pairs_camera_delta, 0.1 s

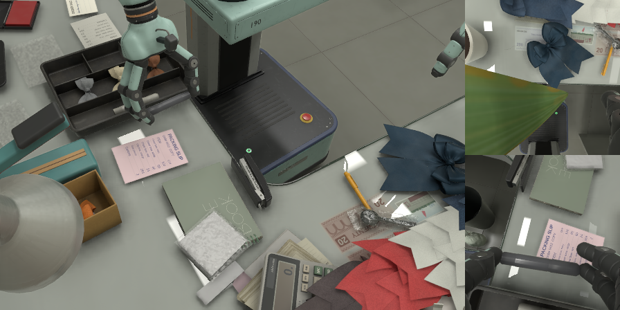R -135 -111 985, 18 81 56, -76 47 -44, 102, tips 0 -65 177, 15 56 178, -15 62 178. L 445 -199 882, -5 59 81, -81 45 -38, 152, tips 0 92 177, 15 -91 178, -15 -91 178. Camera 838, 5 -59 -81

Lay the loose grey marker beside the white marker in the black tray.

R: position x=-43 y=-24 z=+19 rotation rx=+0.8 ry=+0.3 rz=+1.7 grip=-3 thumb thumb_x=+0 thumb_y=+2 thumb_z=+0 index index_x=+0 index_y=+0 index_z=+0 middle middle_x=+0 middle_y=-4 middle_z=+0 | L: position x=+0 y=+0 z=+0 rotation rx=-0.1 ry=+0.0 rz=+0.0
